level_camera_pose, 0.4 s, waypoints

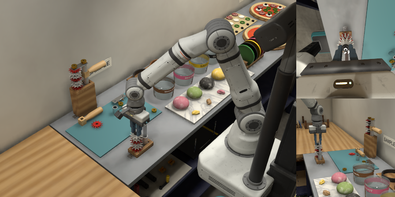R -47 1065 1103, 1 100 0, -75 1 66, 20. Base. Camera 1190, 0 63 78, 100 0 0
R488766526501600500425501566020 B500500500

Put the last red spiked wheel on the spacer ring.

R488766526501600500425501566031
